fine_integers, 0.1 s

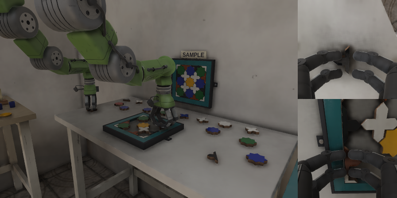R 535 -86 32, 0 0 -100, -1 100 0, 3, tips 18 -10 130, 18 9 130, -18 9 131, -18 -10 131. L 492 427 14, 0 0 -100, 58 81 0, 17, tips 18 16 130, 18 -17 130, -18 -16 130, -18 16 130. Base. Camera -76 -592 362, 70 67 -25, 69 -72 -1
53514,-8625,3223,206,-31401,38,277,1843,-970,13011,1842,907,13046,-1842,926,13053,-1842,-968,13077,49164,42683,1375,-9627,-29887,59,1712,1842,1645,13024,1842,-1667,13023,-1842,-1608,13039,-1842,1630,13041,0,0,0

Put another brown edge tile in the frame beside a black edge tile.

53485,-8730,2722,195,-31414,31,0,1843,-476,12702,1842,9,12532,-1842,-74,12457,-1842,131,12381,49157,42687,953,-9627,-29892,58,1708,1842,1653,13027,1842,-1677,13016,-1842,-1596,13033,-1842,1689,13039,3,3,-2
